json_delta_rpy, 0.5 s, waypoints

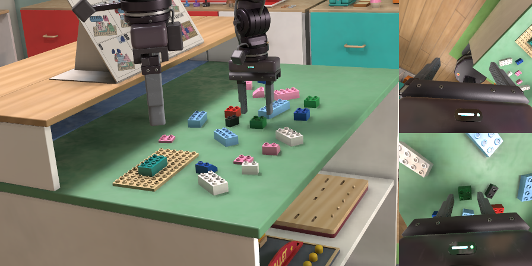R 420 -319 46, 0 1 -100, 98 -20 0, 51. L 492 281 247, 0 0 -100, 26 -97 0, 110. Base. Camera 241 1167 519, 20 -92 -33, -98 -18 -8

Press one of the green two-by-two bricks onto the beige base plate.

{"right": {"position": {"x": -1.3, "y": -1.4, "z": -11.5}, "rotation": {"roll": -0.1, "pitch": 0.1, "yaw": -0.1}}, "left": {"position": {"x": 0.3, "y": 0.4, "z": -0.5}, "rotation": {"roll": -0.1, "pitch": 0.0, "yaw": 0.0}}, "base": {"forward": 0.0, "left": -0.1, "turn_left": 0.0}}
